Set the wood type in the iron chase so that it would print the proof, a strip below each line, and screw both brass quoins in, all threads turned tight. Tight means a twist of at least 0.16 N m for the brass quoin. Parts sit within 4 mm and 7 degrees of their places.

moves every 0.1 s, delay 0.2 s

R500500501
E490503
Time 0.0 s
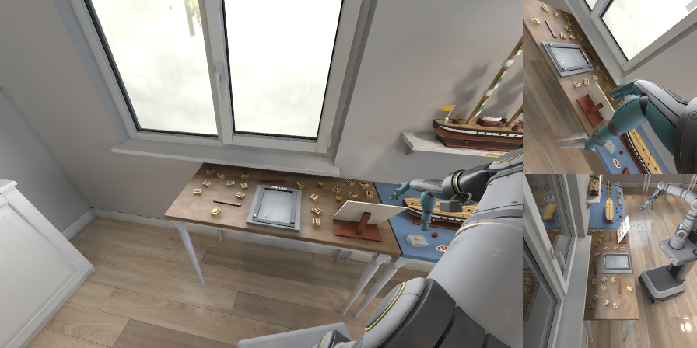C537 R591587334500600500486500599081t513490603i518589604m503590605e537548261 E492537

E465511
E431521
E400531
E382537
E382537
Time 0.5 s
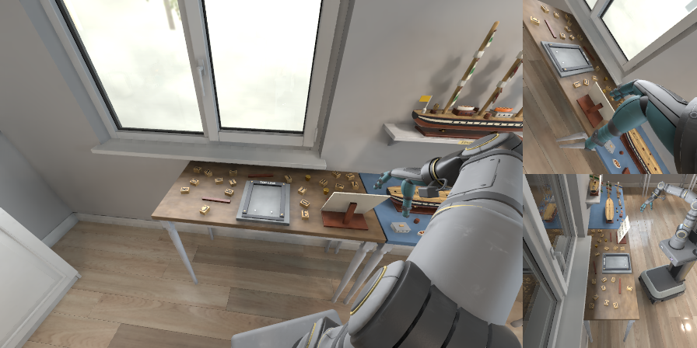C539 R579587344500600500475500597081t513490603i518589604m503590605e533547265 E486539

E401531
E435520
hold
hold
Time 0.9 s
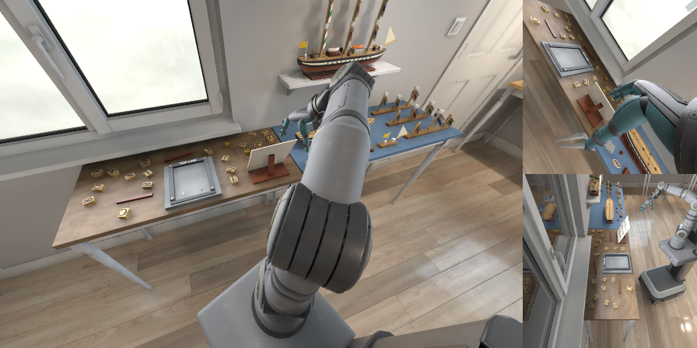C547 R519584368500600500433500575081t513490603i518589604m503590605e514545277 E458547

hold
hold
hold
hold
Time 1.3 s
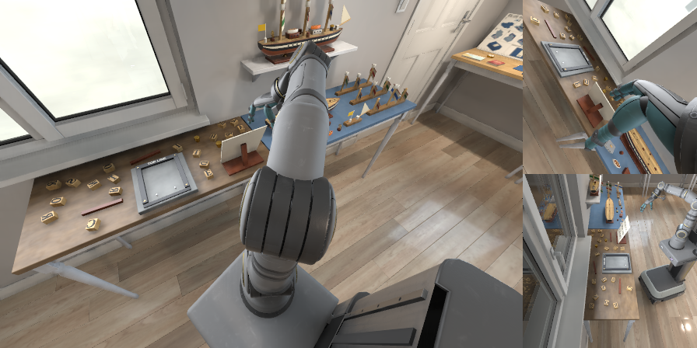C549 R503583370500600500425500566081t513490603i518589604m503590605e509544279 E452550

hold
B502503499
B506509496
B511516493
B515523491
B520529488
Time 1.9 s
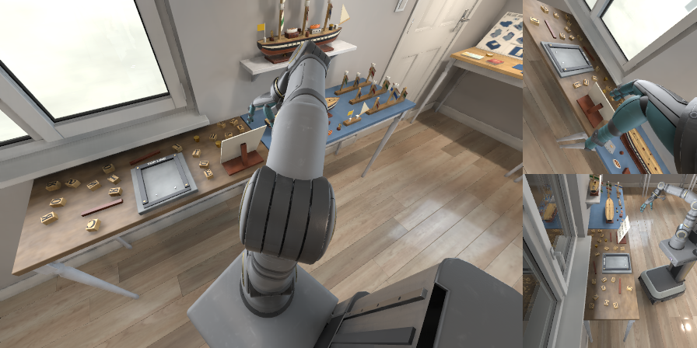C549 R503583370500600500425500566081t513490603i518589604m503590605e507544278 E452550

B524535485
B528541483
B531546481
B535551479
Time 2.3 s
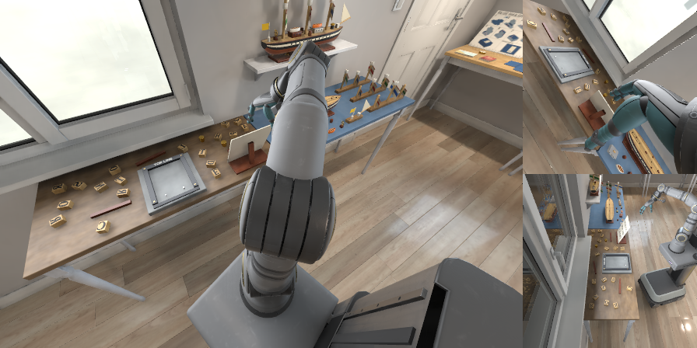C549 R503583370500600500425500566081t513490603i518589604m503590605e506544278 E452550

B537554478
B539557476
B541559475
B543561475
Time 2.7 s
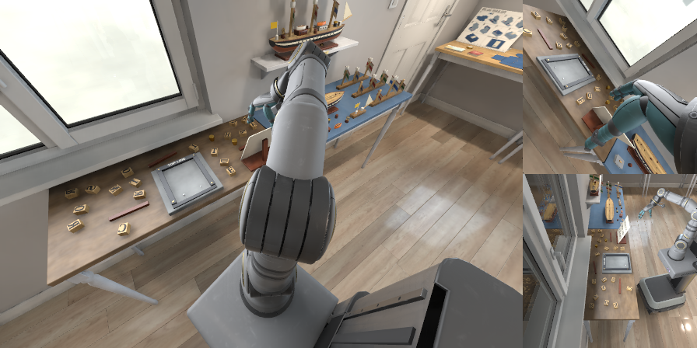C549 R503583370500600500425500566081t513490603i518589604m503590605e508544279 E452550

B543562475
B542562474
B541560474
B541558475
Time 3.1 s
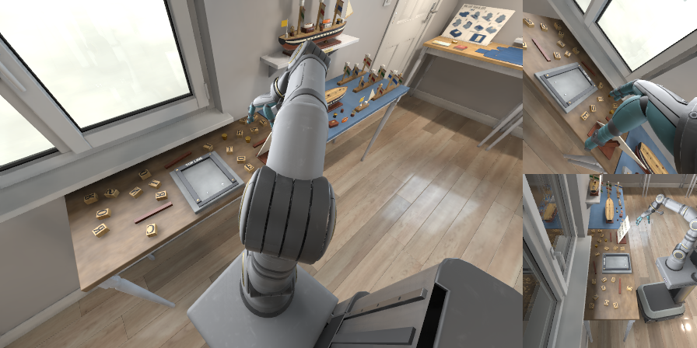C549 R503583370500600500425500566081t513490603i518589604m503590605e509544279 E452550

B539556477
B536553478
B533549480
B530544482
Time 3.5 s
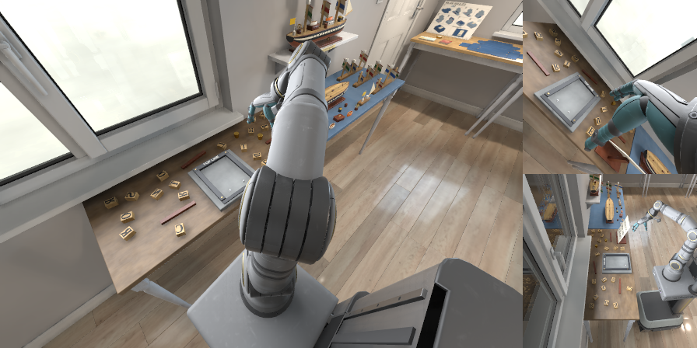C549 R503583370500600500425500566081t513490603i518589604m503590605e509544279 E452550

B527539484
B523533486
B518527489
B513520492
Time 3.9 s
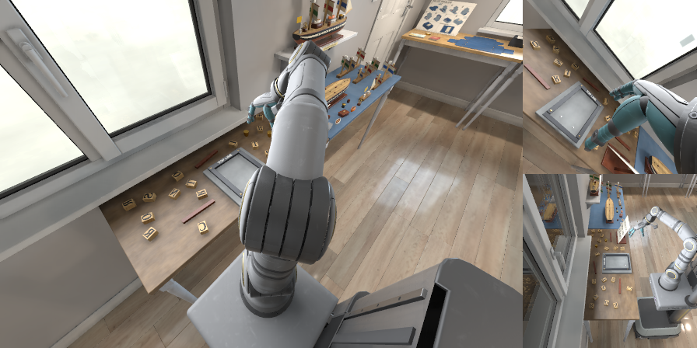C549 R503583370500600500425500566081t513490603i518589604m503590605e507544278 E452550

B509513494
B505506497
hold
hold
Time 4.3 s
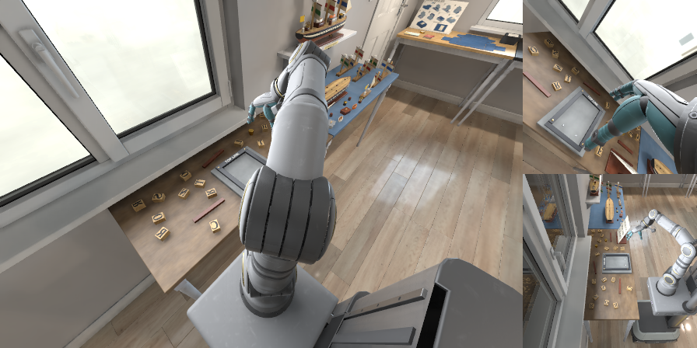C549 R503583370500600500425500566081t513490603i518589604m503590605e509544279 E452550

hold
hold
hold
R500496501e500496500
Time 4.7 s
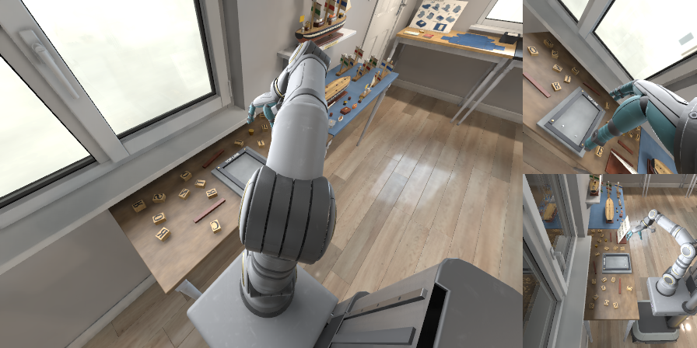C549 R503583370500600500425500566081t513490603i518589604m503590605e509544279 E452550

R500490501e500490500
R500483501e500483500
R499482501e500482500
R499487501e500486500
hold
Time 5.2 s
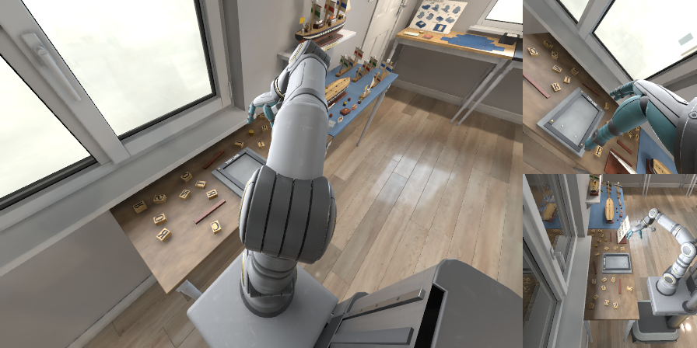C549 R503583370500600500425500566081t513490603i518589604m503590605e509544279 E452550

hold
hold
hold
R500500501499501500500
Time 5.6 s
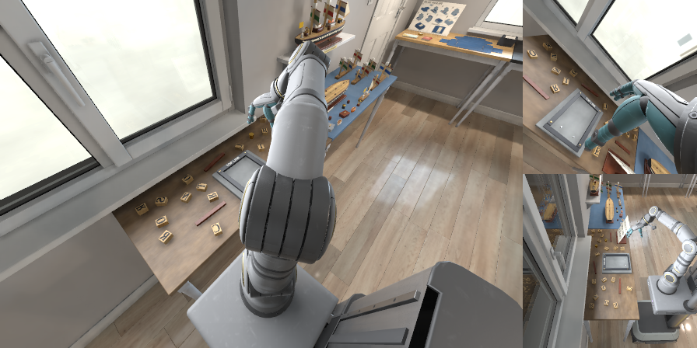C549 R503583370500600500425500566081t513490603i518589604m503590605e509544279 E452550

R501501503497504500500
R504504508494508501500
R506507513490514502500
R509510519486520502500
R511514524482527501500
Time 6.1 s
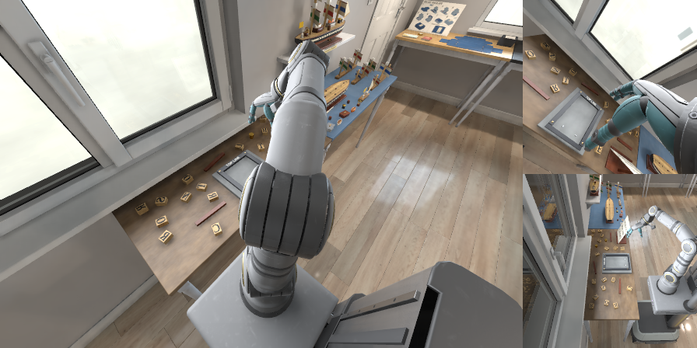C549 R504584371499600496429502570081t513490603i518589604m503590605e509544280 E452550

R513518529479533501500
R514522533477539500500
R515526537477544498500e494511549
R516530540478548495500e490515552
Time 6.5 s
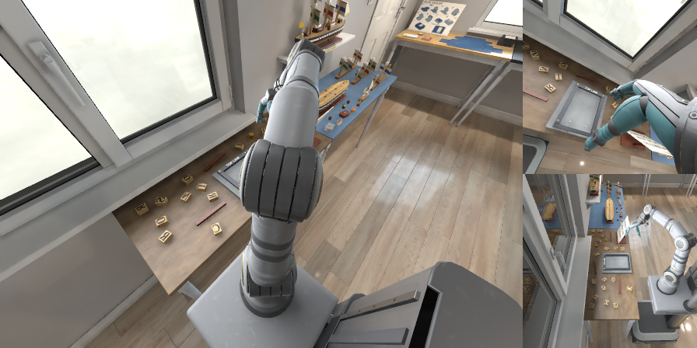C549 R507589378493597476453518587081t513490603i518589604m503590605e508544290 E452550

R515534543480552492500
R515537544483554488500
R514539545486556485500
R513540545491555483500
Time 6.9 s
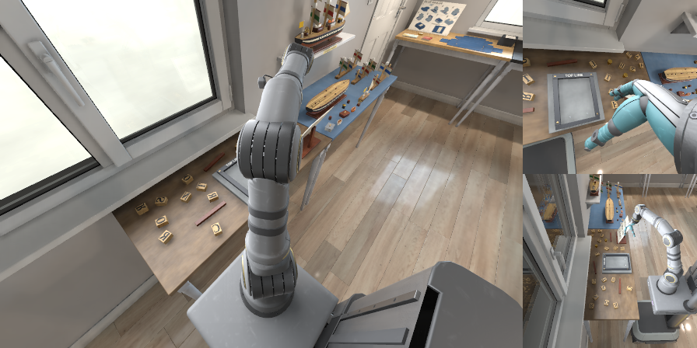C549 R512598390480589460505542591081t513490603i518589604m503590605e506549307 E452550

R511541543496554480500
R508540541501551478500
R506538537505547477500e482539536
R503535534508542478500
